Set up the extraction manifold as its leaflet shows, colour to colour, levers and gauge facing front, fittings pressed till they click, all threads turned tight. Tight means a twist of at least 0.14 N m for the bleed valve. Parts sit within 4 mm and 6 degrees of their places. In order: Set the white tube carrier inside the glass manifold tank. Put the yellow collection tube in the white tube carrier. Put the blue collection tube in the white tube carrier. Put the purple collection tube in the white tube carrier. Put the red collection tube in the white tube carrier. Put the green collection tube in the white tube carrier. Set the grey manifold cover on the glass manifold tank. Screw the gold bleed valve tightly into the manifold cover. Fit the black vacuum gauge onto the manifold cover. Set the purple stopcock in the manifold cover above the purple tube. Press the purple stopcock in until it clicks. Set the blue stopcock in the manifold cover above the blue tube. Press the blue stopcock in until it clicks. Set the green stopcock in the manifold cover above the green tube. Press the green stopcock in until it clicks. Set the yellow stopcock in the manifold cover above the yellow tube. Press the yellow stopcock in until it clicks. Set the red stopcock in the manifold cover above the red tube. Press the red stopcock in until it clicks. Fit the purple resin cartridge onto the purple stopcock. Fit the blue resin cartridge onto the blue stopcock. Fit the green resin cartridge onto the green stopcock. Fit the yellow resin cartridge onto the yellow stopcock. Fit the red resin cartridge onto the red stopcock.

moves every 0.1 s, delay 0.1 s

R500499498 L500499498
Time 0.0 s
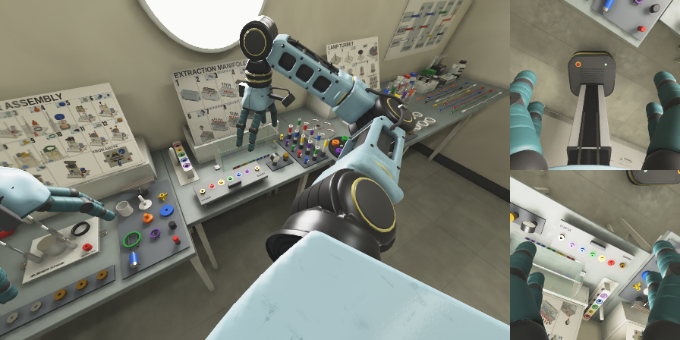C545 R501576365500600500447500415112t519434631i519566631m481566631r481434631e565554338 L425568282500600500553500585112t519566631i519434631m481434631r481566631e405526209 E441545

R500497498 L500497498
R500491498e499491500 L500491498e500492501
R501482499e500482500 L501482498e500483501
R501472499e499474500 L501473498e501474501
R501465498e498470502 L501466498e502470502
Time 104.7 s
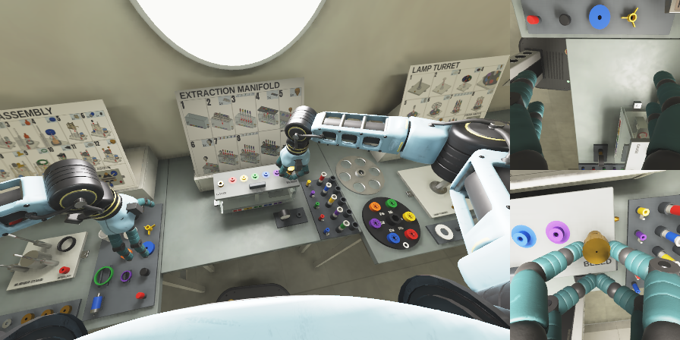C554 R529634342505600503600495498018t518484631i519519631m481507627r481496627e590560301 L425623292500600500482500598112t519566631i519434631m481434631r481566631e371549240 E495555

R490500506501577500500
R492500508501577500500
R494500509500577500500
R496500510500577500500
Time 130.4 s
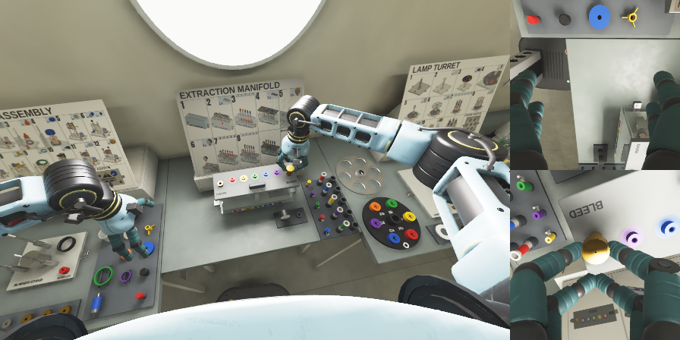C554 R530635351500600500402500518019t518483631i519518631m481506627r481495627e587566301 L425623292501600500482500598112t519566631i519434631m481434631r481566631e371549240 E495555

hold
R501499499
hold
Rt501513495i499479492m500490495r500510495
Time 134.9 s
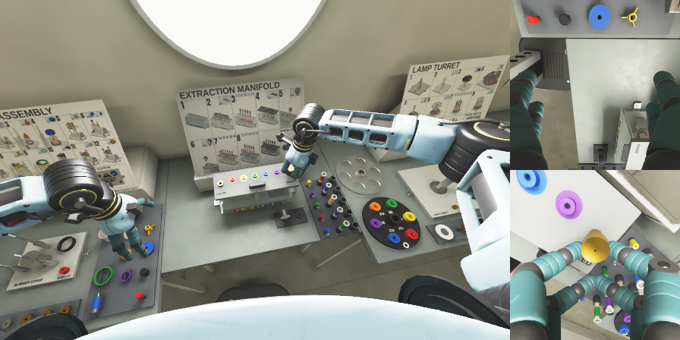C554 R533635343500600500572500570017t519484630i519517631m481505626r481495626e592559299 L425623292501600500482500598112t519566631i519434631m481434631r481566631e371549240 E495555

R490499496501571500500e494502503
R489499497500574500500
R489499500500576500500
R489499502500576500500
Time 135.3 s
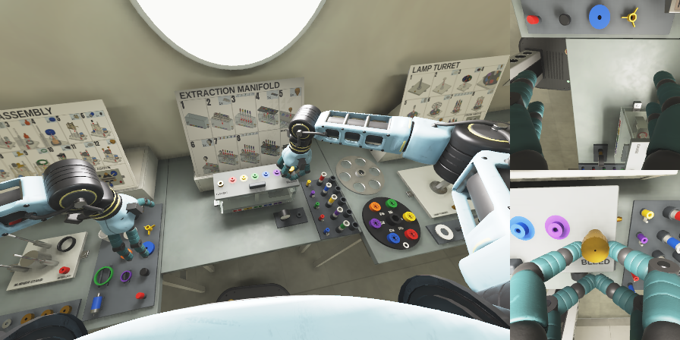C554 R530635342500600500600500507017t519484630i519517631m481505626r481495626e591560300 L425623292501600500482500598112t519566631i519434631m481434631r481566631e371549240 E495555

R490499504501576500500
R492499506501576500500
R494499508501576500500
R496499509500577500500
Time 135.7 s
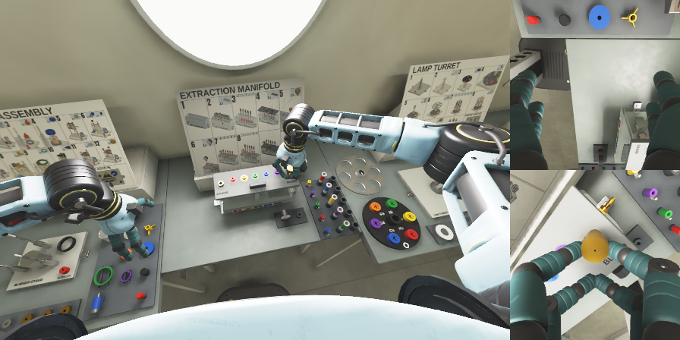C554 R526635343500600500573500432017t519484630i519517631m481505626r481495626e588562301 L425623292501600500482500598112t519566631i519434631m481434631r481566631e371549240 E495555

R499499510500577500500e492503503
R501499510500575500500
R503499509501567500500
R504499507501557500500
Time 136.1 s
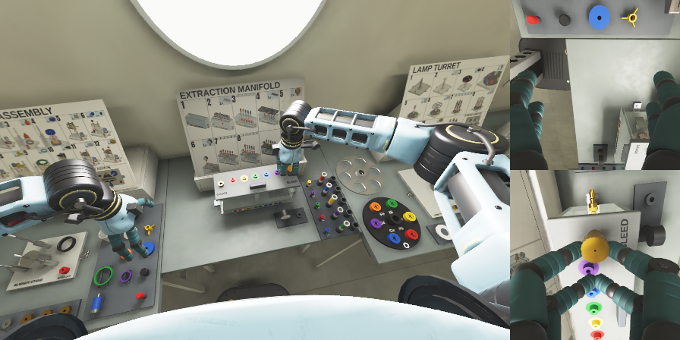C554 R525635347500600500501500400017t519484630i519517631m481505626r481495626e586564302 L425623292501600500482500598112t519566631i519434631m481434631r481566631e371549240 E495555

R504499505501545500500
R504499503500534500500
R504499502500528500500
R504499501500524500500
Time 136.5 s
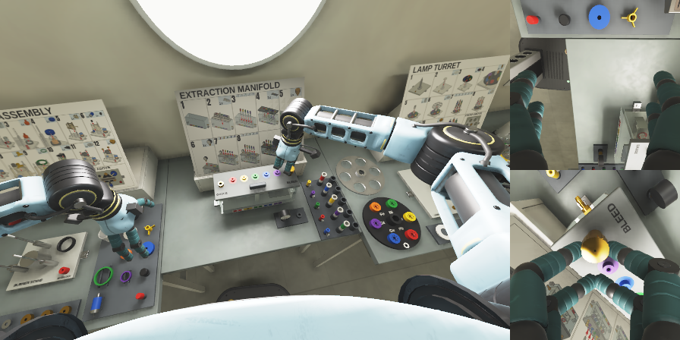C554 R526635349500600500449500414017t519484630i519517631m481505626r481495626e585564302 L425623292501600500482500598112t519566631i519434631m481434631r481566631e371549240 E495555

R504499501500523500500
R504499500500522500500
R503499500500519500500
R503499499500514499500
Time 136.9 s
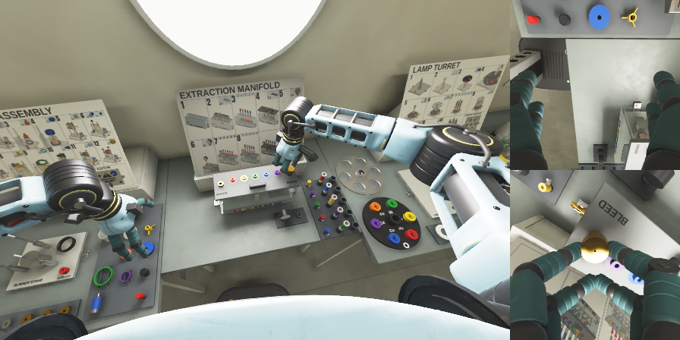C554 R526635350499600500429500430017t518484630i519517631m481505626r481495626e585565302 L425623292501600500482500598112t519566631i519434631m481434631r481566631e371549240 E495555

R502499499500511500500
R502499499500509500500
R501499499500500500500
hold
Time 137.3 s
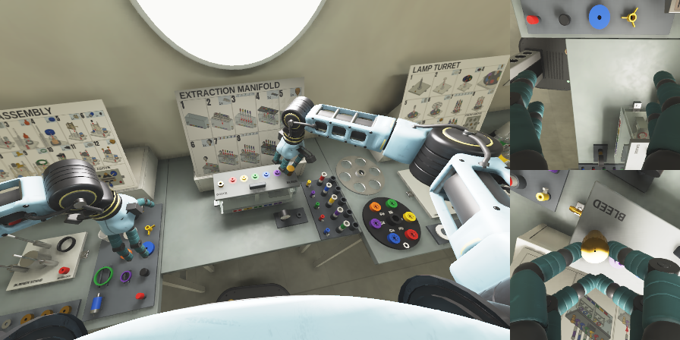C554 R527635351500600500420500440017t518484630i519517631m481505626r481495626e585565302 L425623292501600500482500598112t519566631i519434631m481434631r481566631e371549240 E495555

R500499498
hold
hold
R501499498t500527486i501460474m500475483r500525482
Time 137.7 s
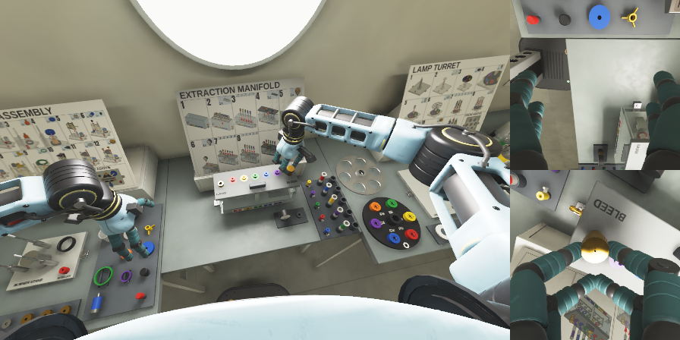C554 R527635351500600500422500438017t518484630i519517631m481505626r481495626e585565302 L425623292501600500482500598112t519566631i519434631m481434631r481566631e371549240 E495555

R501499497500498500500t500513495i500479491m500487493r500513493
R501499496500495500500t500499500i500501500m500501500r500499500
R499498495500484500500t500498500i500502500m500502500r500498500
R498499494500475500500t500496500i500504500m500504500r500496500
R498499495500476500500t501495500i500505500m500509502r500490502
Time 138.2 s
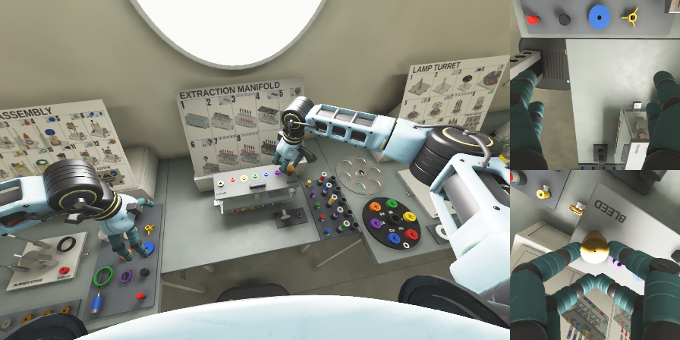C554 R527635350500600500425500434022t518481631i519519631m481507627r481493627e585565302 L425623292501600500482500598112t519566631i519434631m481434631r481566631e371549240 E495555

Rt501494500i500504500m500512503r500488503
Rt501497500m500511503r500488503
Rt500500501m500508502r500491502
Rm500505502r500494502
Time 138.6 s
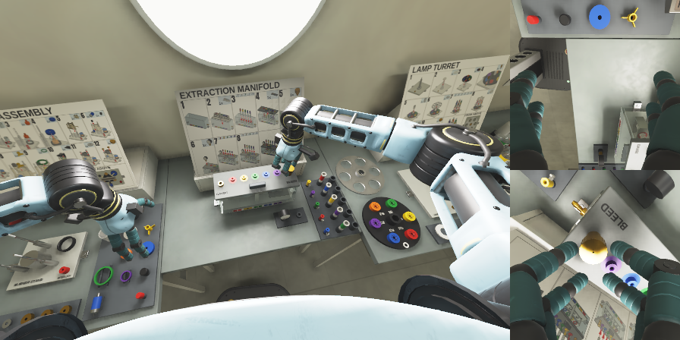C554 R526635350500600500440500420032t519475631i519523631m481517629r481483629e585565302 L425623292501600500482500598112t519566631i519434631m481434631r481566631e371549240 E495555

Rt500501500m500504501
Rt500506500i500494500m500496501r500504501
Rt500513499i500488500m500489500r500511500
Rt500512500i500488500m500489500r500512500
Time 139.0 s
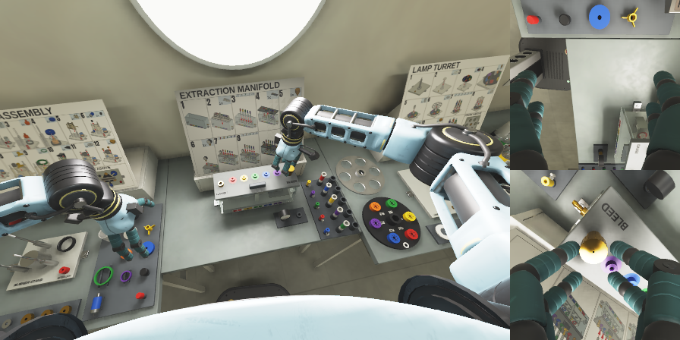C554 R526635350500600500441500420025t519479631i519521631m481520631r481479631e585565302 L425623292501600500482500598112t519566631i519434631m481434631r481566631e371549240 E495555

Rt500502499i500497499m500497499r500504499
Rt500512493i500481490m500486492r500515491
Rt500522487i500467479m500473482r500528481
R501499498500501500500t500527484i500462474m500469477r500531477
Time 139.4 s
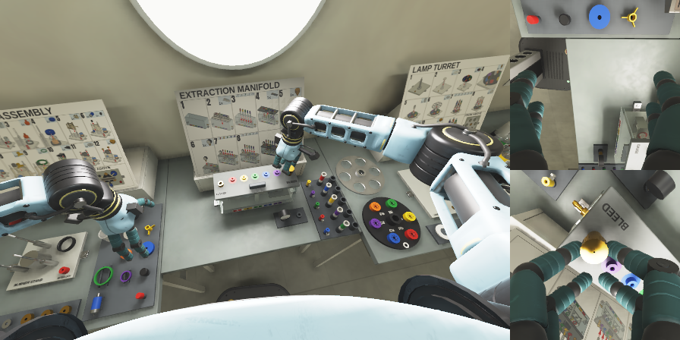C554 R526635350500600500441500420019t519482631i519517631m481511629r481489629e585565302 L425623292501600500482500598112t519566631i519434631m481434631r481566631e371549240 E495555

R502499499500507500500t500526486i500463476m500476483r500524483
R502498500500513500500t500528486i500461475m500474482r500526482
R503498501501518500500
R503498501501521500500
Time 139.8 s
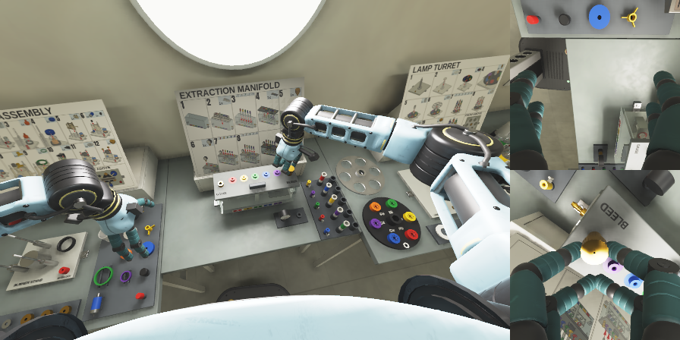C554 R526635350500600500434500425017t519483630i519516630m481505626r481496626e585565302 L425623292501600500482500598112t519566631i519434631m481434631r481566631e371549240 E495555

R503499501500522500500
R503499501500522500500
R500499499500499500500
hold
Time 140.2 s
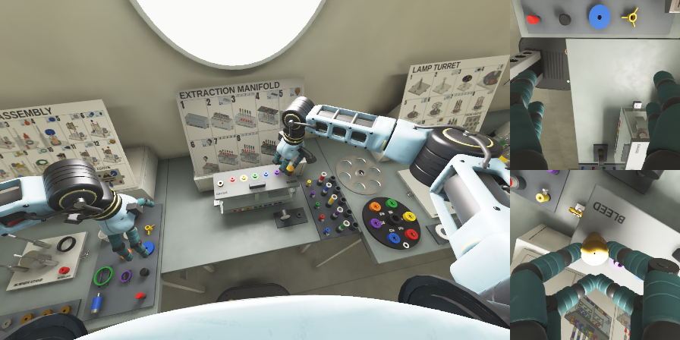C554 R527635350500600500420500440017t517483630i519516630m481505626r481496626e585565302 L425623292501600500482500598112t519566631i519434631m481434631r481566631e371549240 E495555

hold
R500499498
hold
Rt501523489i500465479m500477485r500522485
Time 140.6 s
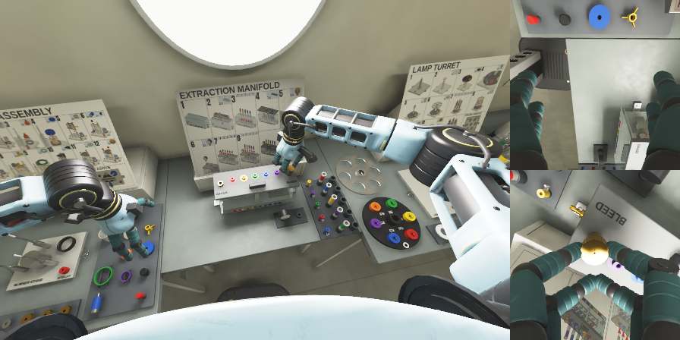C554 R527635350500600500425500433017t518483630i519516630m481505626r481496626e585565302 L425623292501600500482500598112t519566631i519434631m481434631r481566631e371549240 E495555

R500499498500499500500t500510497i500484494m500490495r500510495
R500499498500496500500t500499500i500501500m500501500r500499500
R499498498500489499500t500497500i500503500m500503500r500497500
R498499497500481499500t500496500i500505500m500504500r500496500
R498499497500481500500
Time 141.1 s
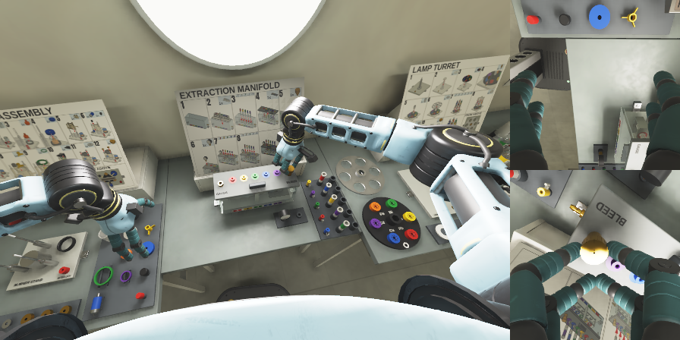C554 R526635350500600500428500430022t518481630i519519631m481508627r481493627e585565302 L425623292501600500482500598112t519566631i519434631m481434631r481566631e371549240 E495555

Rm500504501r500496501
Rm500509503r500490503
Ri500501500m500510503r500489503
Rt501499501i500501500m500510503r500489503
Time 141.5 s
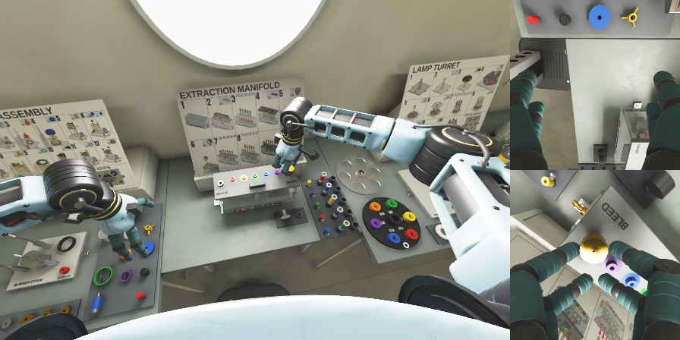C554 R526635350500600500441500420028t518478630i519522631m481512628r481489627e585565302 L425623292501600500482500598112t519566631i519434631m481434631r481566631e371549240 E495555

Ri500501500r500493502
Rt500502501i500497501m500500502r500500502
Rt500512500i500489500m500490501r500509501
Rt500512500i500488500r500511501
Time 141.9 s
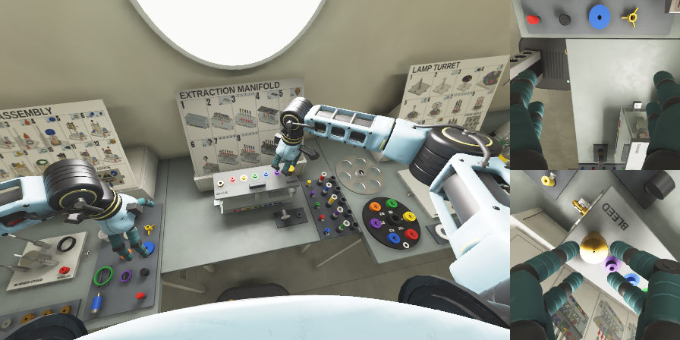C554 R526635350500600500441500419029t519478631i519522631m481521631r481479630e585565302 L425623292501600500482500598112t519566631i519434631m481434631r481566631e371549240 E495555

Rt500505498i500493498m500493498r500506498
Rt500514492i500478489m500483490r500518490
Rt500524486i500464477m500471480r500529480
Rt500527485i500461474m500470478r500530478
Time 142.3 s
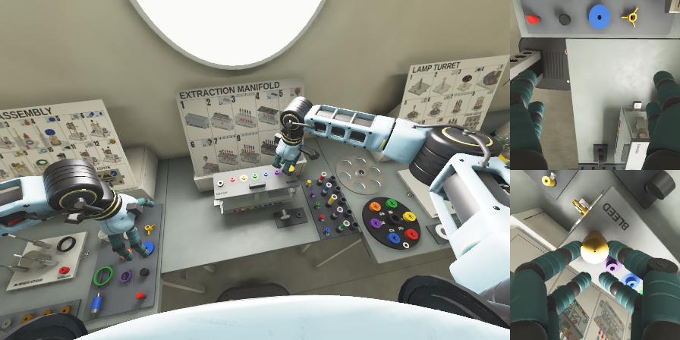C554 R526635350500600500441500419019t519482631i519517631m481509629r481491629e584565302 L425623292501600500482500598112t519566631i519434631m481434631r481566631e371549240 E495555

R502499499500505500500t500529485i500460473m500473481r500527481
R502499500500512500500
R503499501500518500500
R503499501501521500500
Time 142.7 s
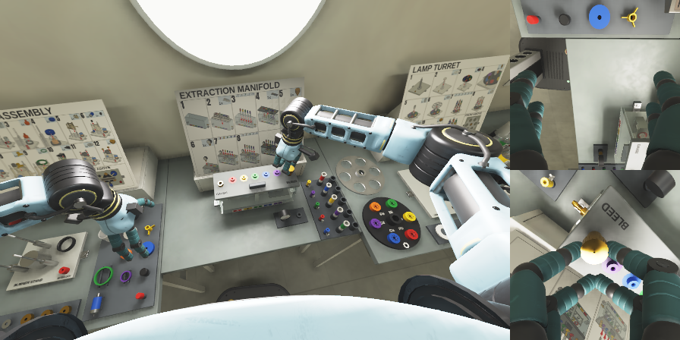C554 R526635350500600500437500422017t519483630i519516631m481505626r481495626e585565302 L425623292501600500482500598112t519566631i519434631m481434631r481566631e371549240 E495555

R503499501501522500500
R504499501500523500500
R503499501500520500500
R500499498500495500500
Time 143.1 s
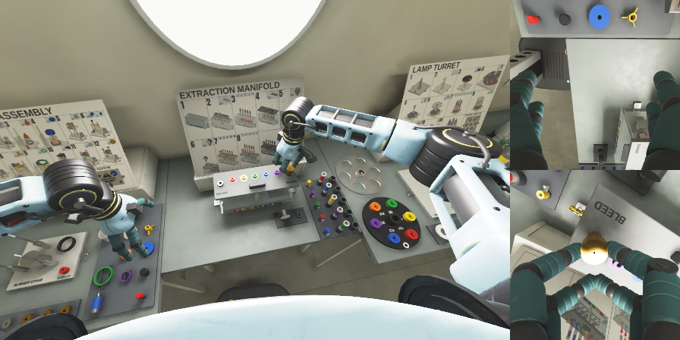C554 R527635350500600500422500438017t517483630i519516631m481505626r481495626e585566302 L425623292501600500482500598112t519566631i519434631m481434631r481566631e371549240 E495555

hold
hold
hold
hold
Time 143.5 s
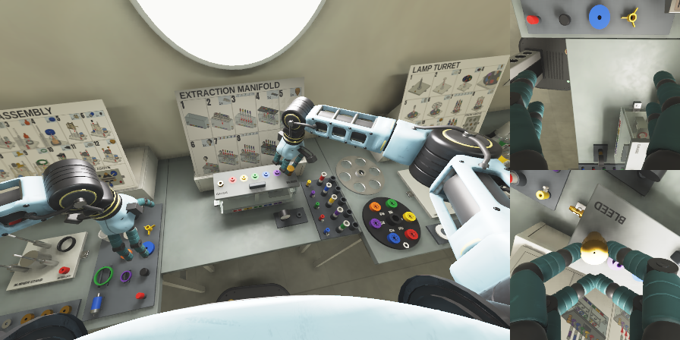C554 R527635350500600500424500435017t518483630i519516631m481505626r481495626e585566302 L425623292501600500482500598112t519566631i519434631m481434631r481566631e371549240 E495555

R500499499500498500500t501518493i500473487m500483490r500517490
R500499498500495499500t500503499i500495498m500497498r500503498
R499499497500487499500t500498500i500502500m500502500r500498500
R498499496500479500500t500496500i500504500m500503500r500497500
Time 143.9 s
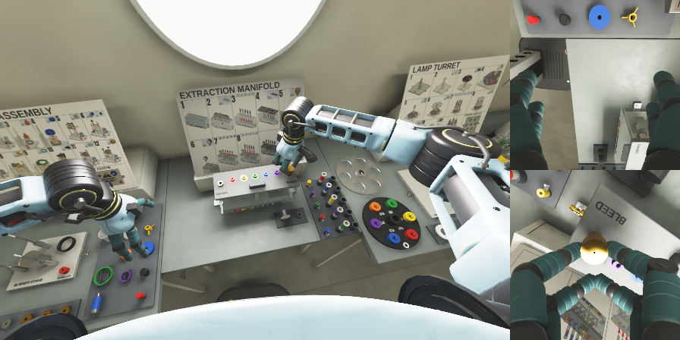C554 R526635350500600500426500433018t518482630i519517631m481506627r481495627e585566302 L425623292501600500482500598112t519566631i519434631m481434631r481566631e371549240 E495555

R498500497500481500500t500495500i500505500m500509501r500491501
Rt500494500i500505500m500511503r500488503
Rt501497500m500512503r500488503
R501499499t501500500m500509503r500491503
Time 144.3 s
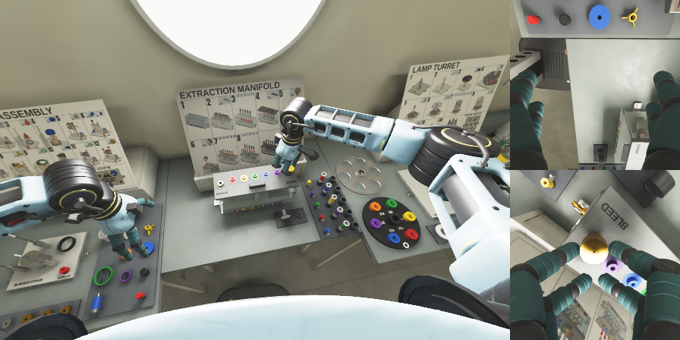C554 R526635350500600500440500420029t518477631i519522631m481513628r481487628e584566302 L425623292501600500482500598112t519566631i519434631m481434631r481566631e371549240 E495555

Rm500506502r500494502
Rm500504501
hold
hold
